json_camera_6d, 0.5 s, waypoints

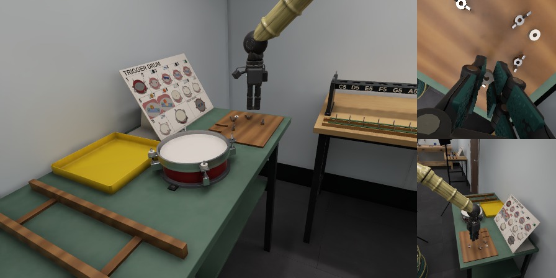R 180 -139 1014, 5 89 44, 13 -45 89, 13. Base. Camera 417, -6 -90 -44
{"arm": {"position": [0.180, -0.139, 1.014], "rotation": [-0.991, -0.014, 0.135, 0.127, -0.447, 0.886], "gripper": 0.013}, "base": [0.000, 0.000, 0.000]}

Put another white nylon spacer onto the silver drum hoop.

{"arm": {"position": [0.117, -0.177, 0.950], "rotation": [-0.986, 0.112, -0.125, -0.161, -0.427, 0.890], "gripper": 0.000}, "base": [0.000, 0.000, 0.001]}
